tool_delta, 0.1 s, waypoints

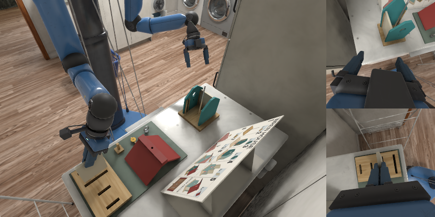R -240 598 306, -35 88 -31, -66 0 75, 8. L 191 584 859, 19 76 -62, -96 0 -30, 94. Base. Camera 1605, 1 74 68, 100 -2 0

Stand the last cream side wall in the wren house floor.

R496500472500501500492 L500499499500499500500 B499499500
